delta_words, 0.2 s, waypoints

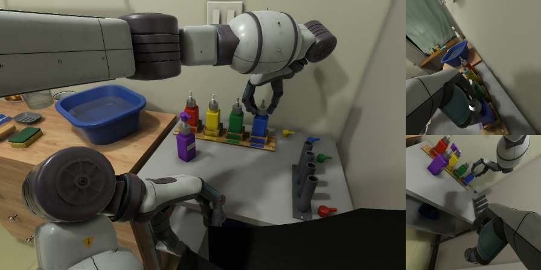R -19 395 248, 35 92 -17, 68 -12 72, 50, tips 22 23 154, 30 93 155, 6 93 154. L 193 367 695, 2 100 0, 97 -2 -26, 31, tips 21 -29 154, 30 -81 155, 6 -81 155. Base. Camera 1306, -1 57 82, 100 2 0

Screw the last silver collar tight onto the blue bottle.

R right 0 open 1t500500500i500499500m500500500 L away 1 cw 4 close 18t501497500i500506500m500506500 B500500500
